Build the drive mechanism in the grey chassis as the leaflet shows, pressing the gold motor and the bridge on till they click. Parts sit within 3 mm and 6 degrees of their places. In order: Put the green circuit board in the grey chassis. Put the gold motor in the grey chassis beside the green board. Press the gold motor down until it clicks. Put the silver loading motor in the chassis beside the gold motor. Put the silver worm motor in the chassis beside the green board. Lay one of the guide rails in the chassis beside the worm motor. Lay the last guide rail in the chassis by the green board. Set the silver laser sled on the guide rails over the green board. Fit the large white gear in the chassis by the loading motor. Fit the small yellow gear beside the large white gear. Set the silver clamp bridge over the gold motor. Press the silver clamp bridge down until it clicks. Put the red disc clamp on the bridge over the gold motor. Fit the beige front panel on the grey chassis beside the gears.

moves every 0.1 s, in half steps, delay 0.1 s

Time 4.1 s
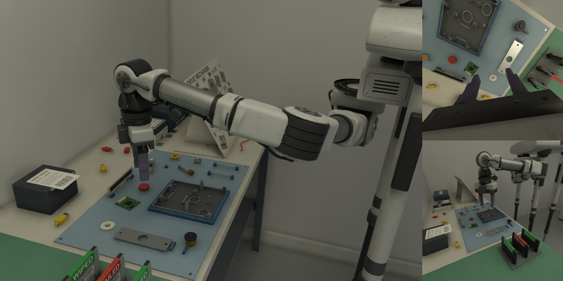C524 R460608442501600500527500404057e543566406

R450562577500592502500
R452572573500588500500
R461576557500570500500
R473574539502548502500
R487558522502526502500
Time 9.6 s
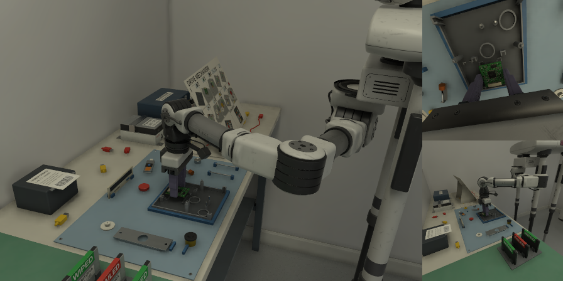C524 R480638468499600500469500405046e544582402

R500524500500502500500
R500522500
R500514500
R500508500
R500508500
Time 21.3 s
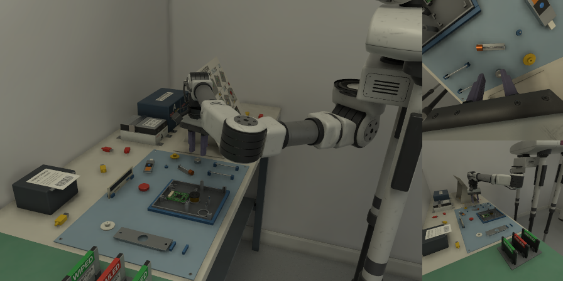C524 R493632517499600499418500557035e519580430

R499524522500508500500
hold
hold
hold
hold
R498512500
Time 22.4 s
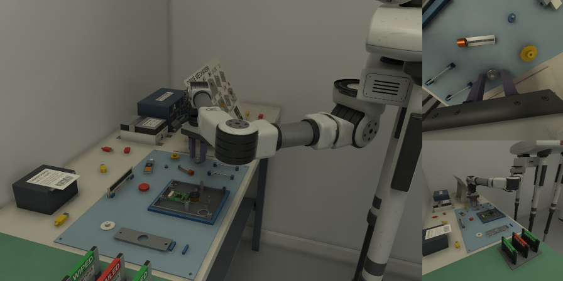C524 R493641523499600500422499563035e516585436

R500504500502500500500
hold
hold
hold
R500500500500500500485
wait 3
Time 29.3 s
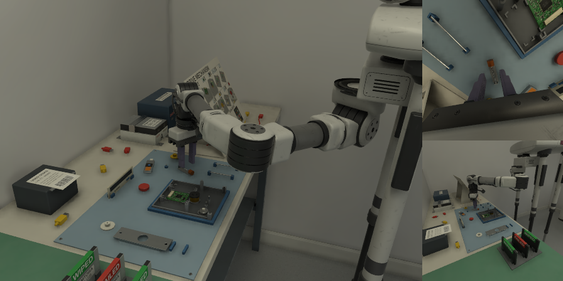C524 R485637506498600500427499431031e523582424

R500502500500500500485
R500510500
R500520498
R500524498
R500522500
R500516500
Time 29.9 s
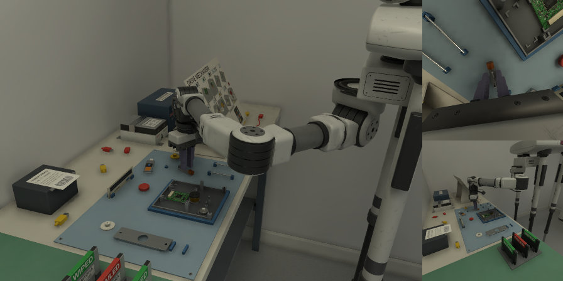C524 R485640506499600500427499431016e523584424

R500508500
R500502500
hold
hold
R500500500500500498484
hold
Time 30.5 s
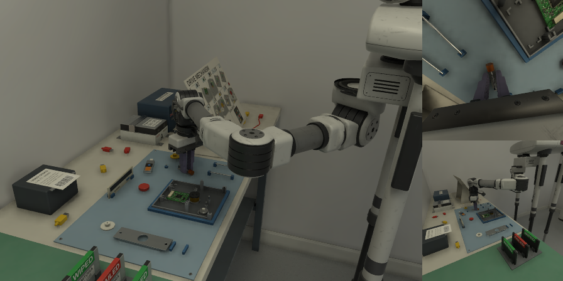C524 R485643506499600500427499431016e523585424

hold
hold
hold
hold
R500494500500502502500
R500482500500504502500
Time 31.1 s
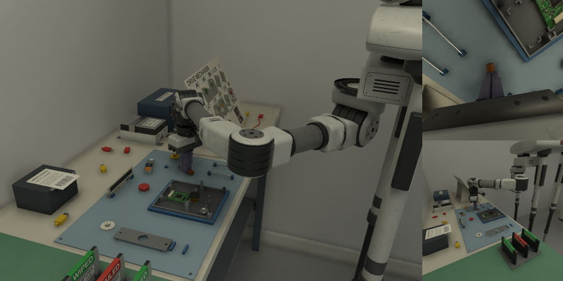C524 R485643506499600500427499431002e523585424

R500474494500520500500
R498474484500544498500
R499478476500566500500e512504482
R499482472500584500500e515504480
R499486468500592500500e517504478
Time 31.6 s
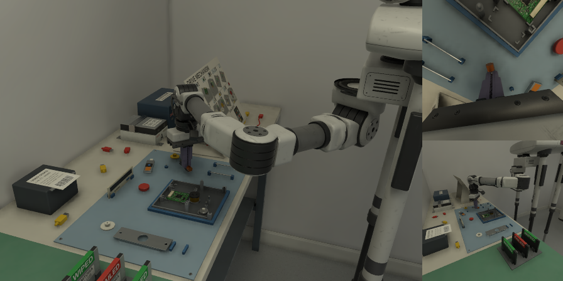C524 R485637503499600500410499456002e525584422

R499486468498594500500
R499488468498594500500
R499490470498594498500
R497494468500594498500
R497496468500596500500
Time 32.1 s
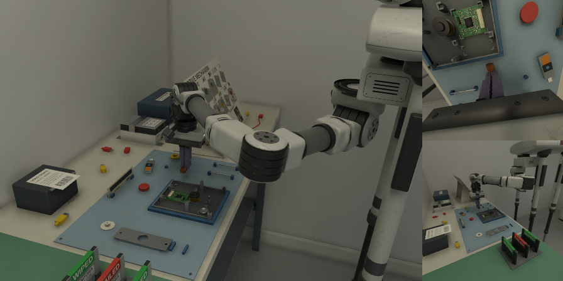C524 R484634495499600500408499538002e529584416

R499496468500596500500
R499498470498596500500
R499502468498594500500
R499508468498594500500
R499512470500588500500e516520482
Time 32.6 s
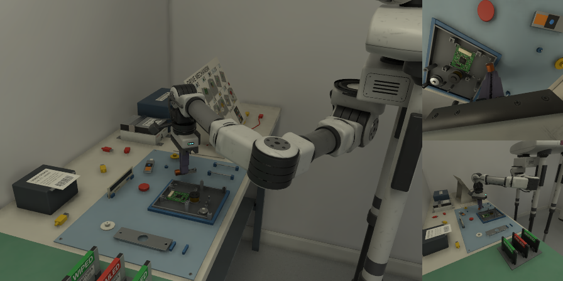C524 R484633486499600500470500595002e534585411

R499518476500576500500
R498524482500556500500
R498526490498534500500
R500520496500516500500
R500510498500506500500
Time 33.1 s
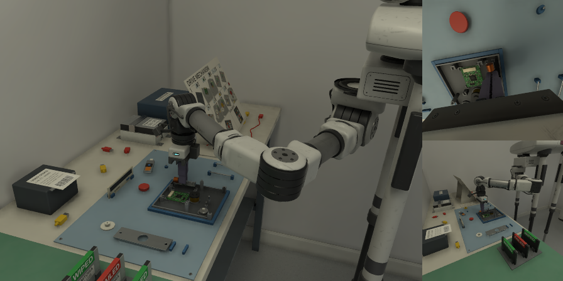C524 R483638480499600500529500596002e537589408

hold
hold
hold
R500502500
R500504500498500500500
R502508500
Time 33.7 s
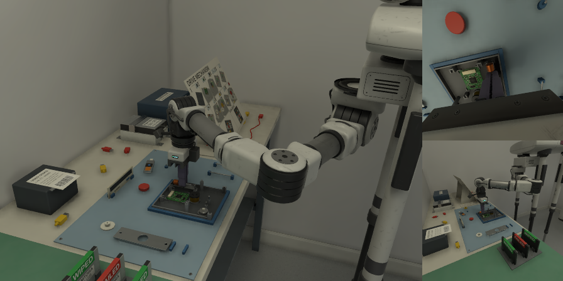C524 R483640480499600500531501595002e537590408

R502510500
R500510500
R500506500
R500504500
hold
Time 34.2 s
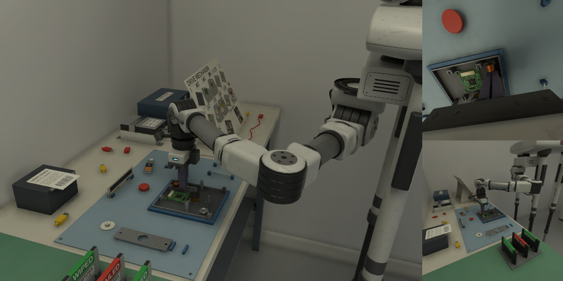C524 R483642480499600499531501595002e537590408

hold
R500502500500500500510
hold
hold
hold
R500492500
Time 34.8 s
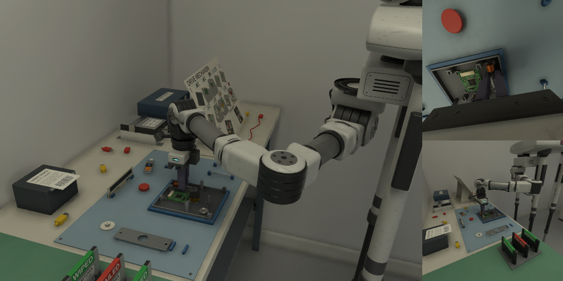C524 R483642480499600499531501595012e537590408

R502478502
R518468512
R545466531
R573474550
R592484562
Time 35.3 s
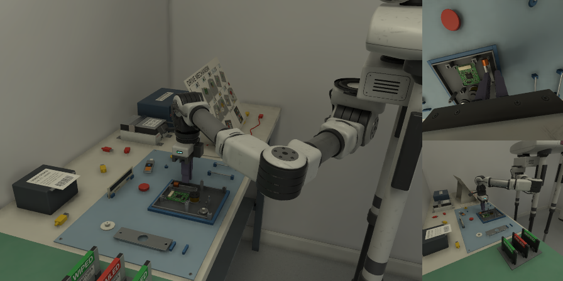C524 R488637483499600499531501595012e537588408

R594496564502502500500
R585506558
R561512542
R537516525502500498500
R518512512
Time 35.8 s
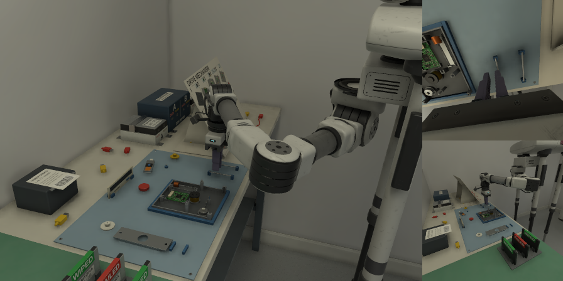C524 R510636498498600500532501595012e534586411

hold
hold
hold
R500510500e500512500
R500520500
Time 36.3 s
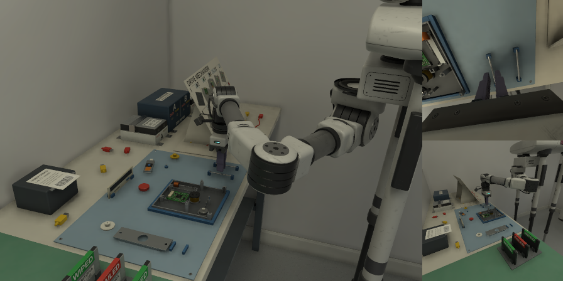C524 R512638500499600500532500595012e533587411

R500522500
R500518500
R500514500
R500510500500500498500
hold
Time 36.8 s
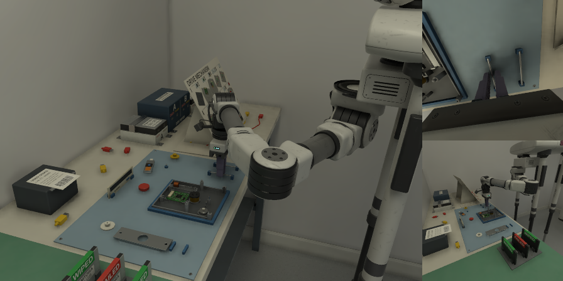C524 R512642500499600500532500595012e533590411

hold
hold
R500500500500500500488
hold
hold
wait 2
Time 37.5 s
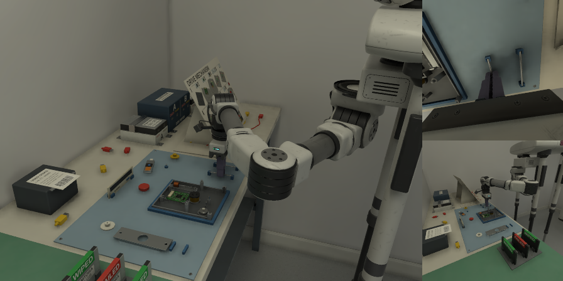C524 R512643500500600500532500595004e533591411

hold
R500494500
R500482500
R488470492
R471460475
R451462455
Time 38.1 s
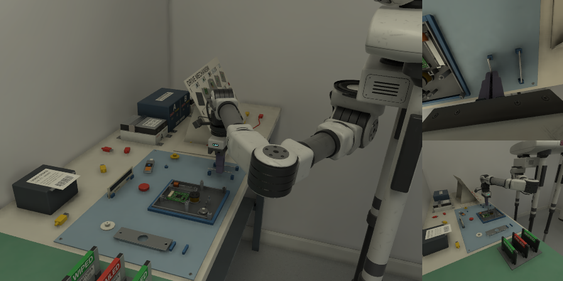C524 R510638498500600500532500595003e533589411

R432470438
R420482430
R416496428
R424510432
R439522444
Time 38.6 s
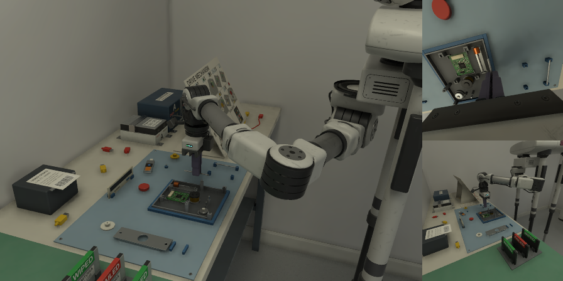C524 R493633483500600501532499595003e539586406

R459526463
R478524483500498502500
R494518496
hold
hold
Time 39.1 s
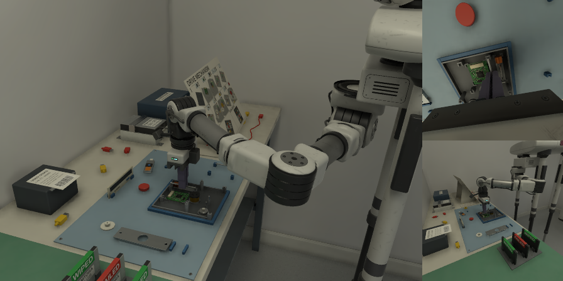C524 R484638475500600501531499595003e541589404

R500500500
hold
R498502500
R498504500
R498506500
R500508500498500500500
R500510500
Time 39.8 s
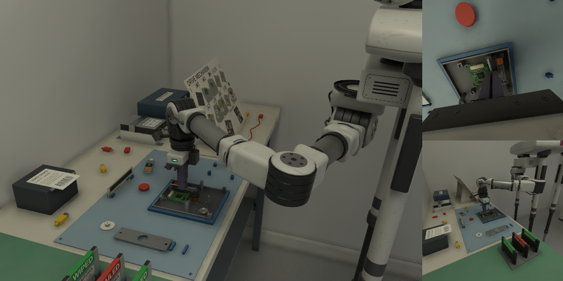C524 R483639475500600501531499595003e541590405

R500510502
R500508500
hold
hold
hold
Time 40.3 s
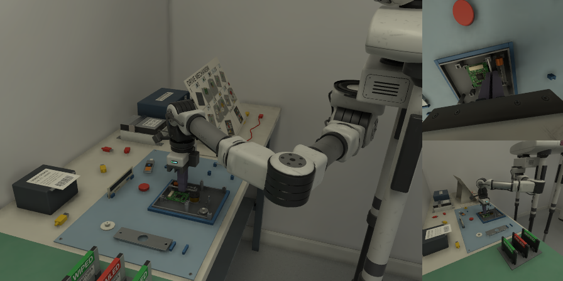C524 R483641475500600500531500595003e541590405

R500502500502500500510
hold
hold
hold
hold
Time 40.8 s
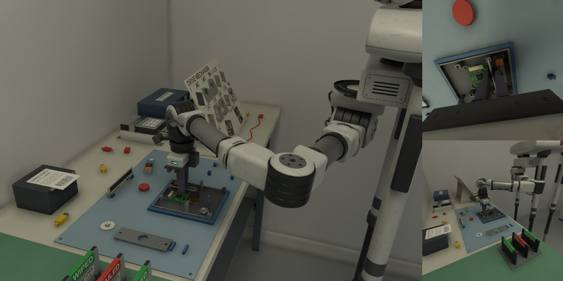C524 R483641475500600500531500595013e541590405

hold
R498492500
R500482500e500498500
R508470510
R523462527
R541464549
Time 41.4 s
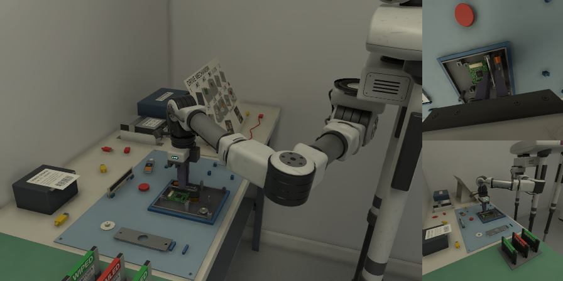C524 R485637476500600501531499595013e540589405

R560474570
R572488584500502500500
R576498588
R574504588
R574508586500500500500
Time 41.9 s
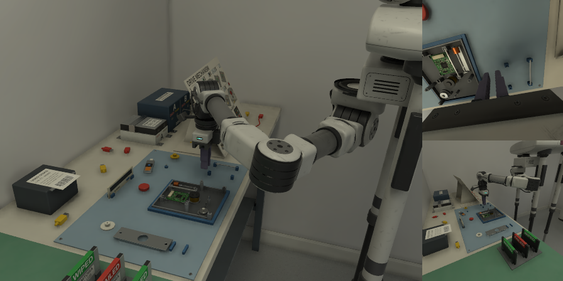C524 R502632496500600500532500595013e534586410

R566514578
R554518563
R539518545
R523518527
R510514512
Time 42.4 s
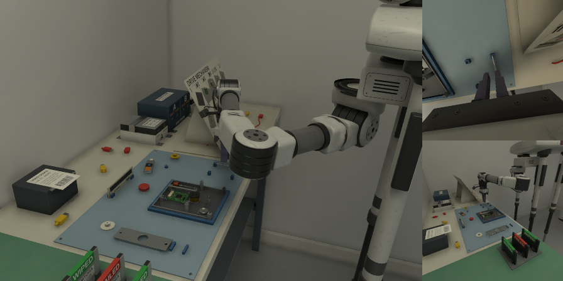C524 R516636513499600500532500595013e524585422

hold
hold
hold
R500508500e500514498
R500518502
R500522502
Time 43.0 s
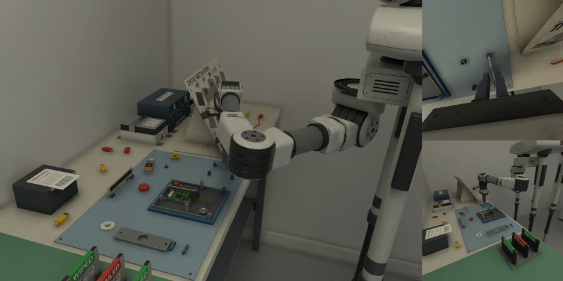C524 R517638514500600500532500595013e523587423

R500520500
R500514498
R498508500
hold
hold
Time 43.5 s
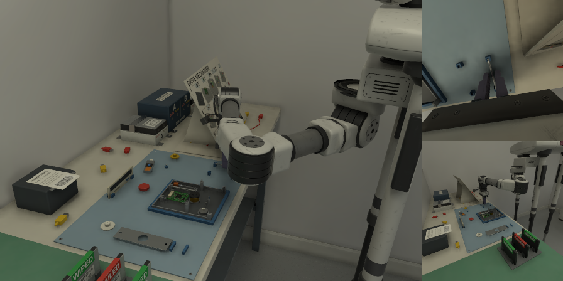C524 R517642514500600500532500595013e523589423

hold
R502500500500500500487
hold
R500500500
hold
hold
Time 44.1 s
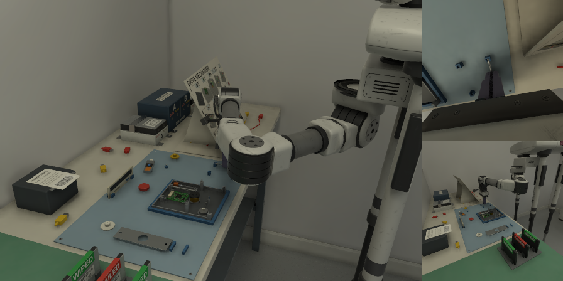C524 R517643514500600500532500595004e523589423

hold
R500494500
R500482498
R490472486
R475466465
R457470441
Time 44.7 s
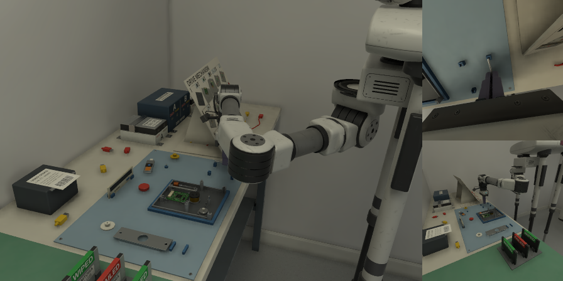C524 R516640514500600500532500595003e524588423

R442478421
R434486408
R432490406
R432494406
R432500404
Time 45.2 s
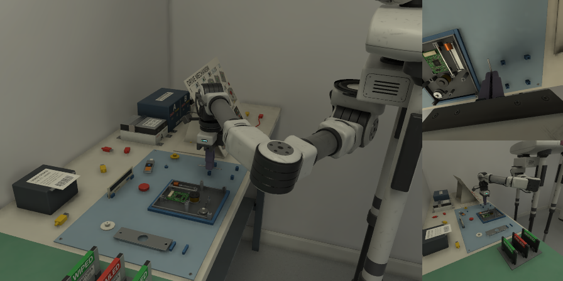C524 R501634492500600501532499595003e536586409

R432504404e537512469
R434508408
R440512416
R450516431
R465516451
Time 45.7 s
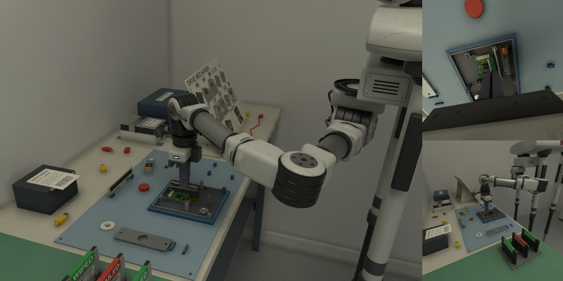C524 R484635468500600501532499595003e545588401

R479516471
R490512488500498500500
hold
hold
hold
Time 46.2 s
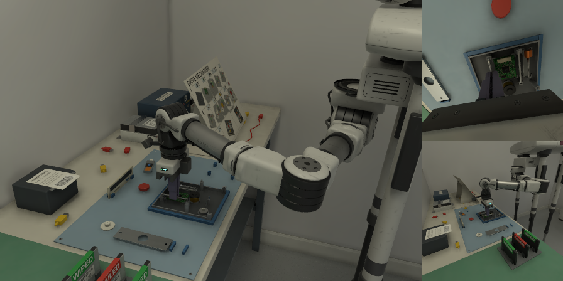C524 R479638460500600501531500595003e546590400

R500500500
hold
R500504500
R500508500
R500510500
R500510500
R500508500
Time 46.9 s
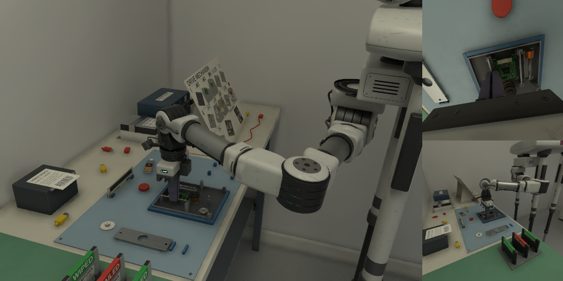C524 R478640460500600501531499595003e546590400

R500510500
R500510500498500500500
hold
hold
R500504502502500500533
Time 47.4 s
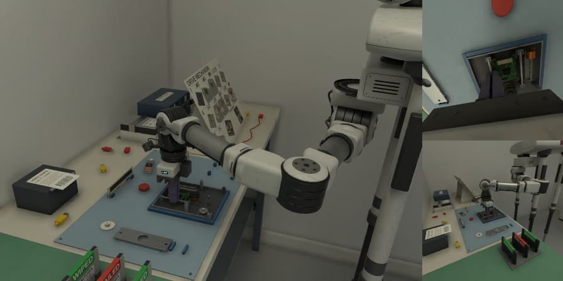C524 R479641460500600500531500595003e546591401

hold
hold
R500502500500500502500
hold
R500500500
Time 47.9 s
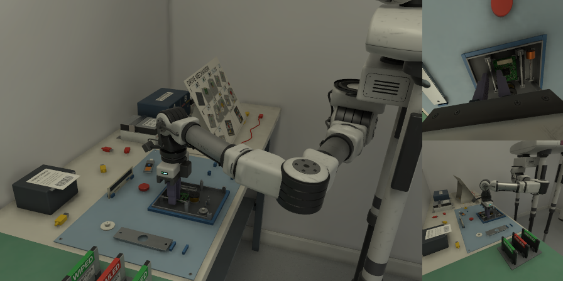C524 R478641461499600500532500595026e546591401

hold
hold
R500498500
R498488506500494500500
R494478514500484500500
R483474534500466500500
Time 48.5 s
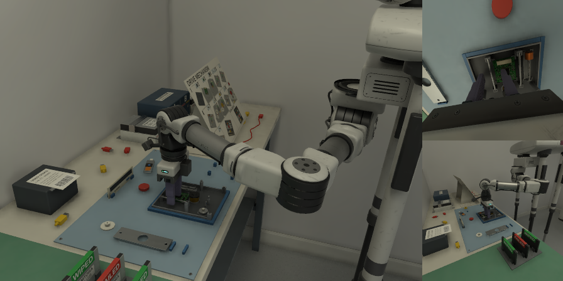C524 R478640461499600500530500595036e546590401

R475474551500446500500
R466476569500428500500
R462482581500416500500
R458488585500410500500
R458494585500408500500e438494570
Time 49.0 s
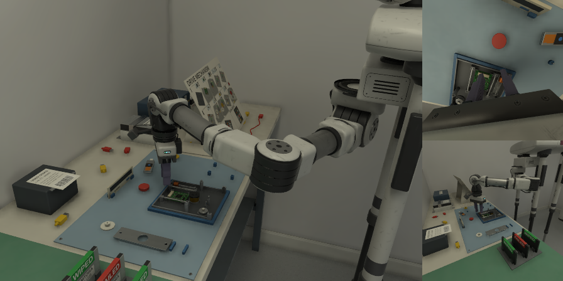C524 R471634476499600500478500598036e534586411

R460496585500408500500e444496571
R460500587500410502500e450498571
R460502585500410502500
R460508583500412502500
R464512571500424502500
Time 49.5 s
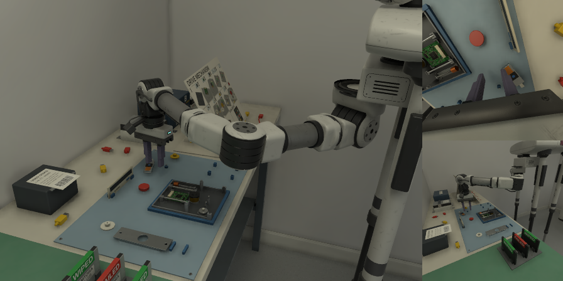C524 R459633501500600500409500542036e519584430

R473516557502440502500
R481516536502460502500
R489514520500478502500
R496510508500490502500
hold
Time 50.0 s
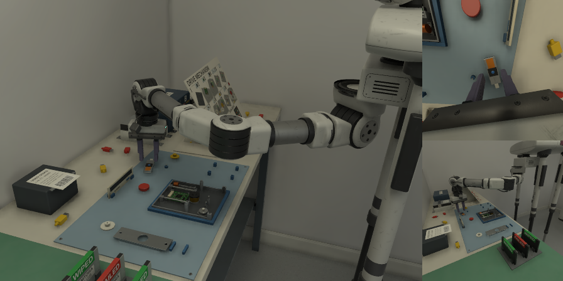C524 R454637512499600500400499502036e513585443

hold
hold
R500512500
R500522500
R500526500
R500522500
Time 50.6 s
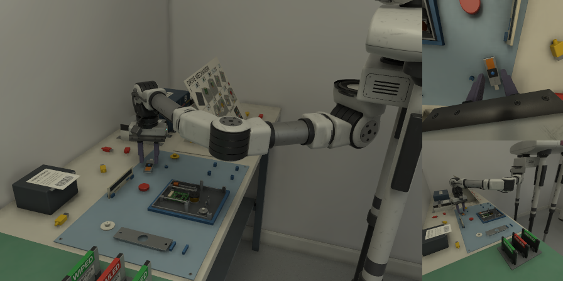C524 R454639512498600500400498502036e513586443

R500516500
R500510500502500498500
hold
hold
hold
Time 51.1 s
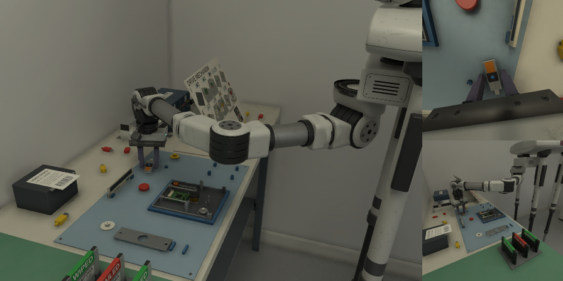C524 R454643512499600501400499502036e513588443

hold
R500500500500500500485
hold
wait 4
R500498500
R500488498500500500494
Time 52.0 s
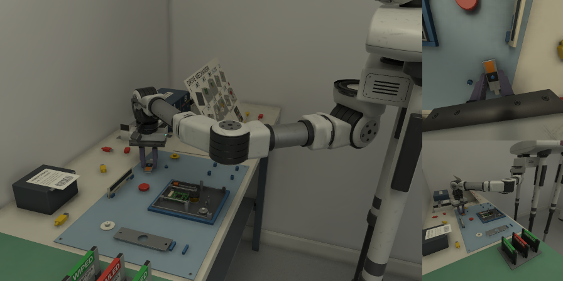C524 R454643512499600501400499502026e513588443

R504478494500502502500
R515468476500506502500
R527464453500508500500
R542468429500512498500
R554476413500518498500
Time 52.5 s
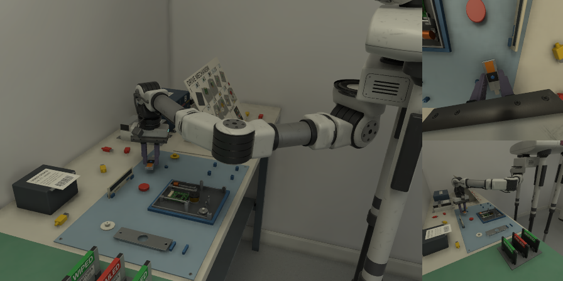C524 R457637507498600501400498505026e516585437

R558484403500520498500e556502409
R561492402498518500500e566508408
R560500404498518500500
R556504407500518498500
R548510419500516498500
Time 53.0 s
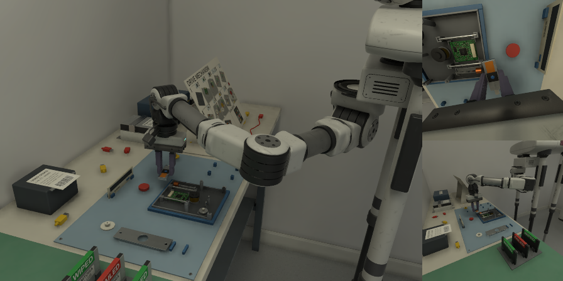C524 R470633485498600500402498520026e531585413

R538514437500514498500
R525516461
R513514478498504498500
R504510492
hold
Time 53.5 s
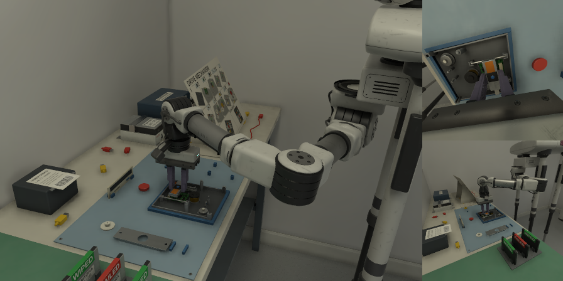C524 R481637468499600500405499531026e543588403

R500500500
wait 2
R500504500
R500506500
R500508500
R500510500
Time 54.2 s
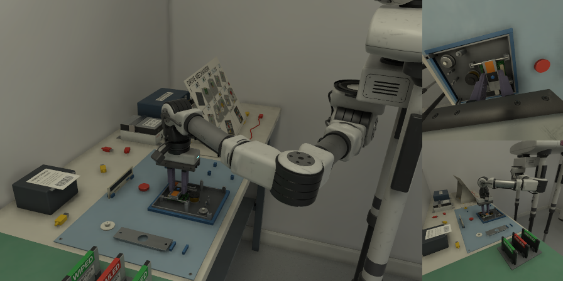C524 R481638468499600500405499532026e544588402

R500510500
R500508500
hold
hold
hold
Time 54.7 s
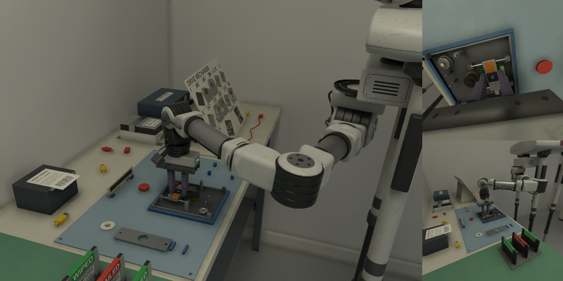C524 R481640468499600500405499532026e544589402

R500502500500500500510
R500502500500500500508
hold
hold
R500494500
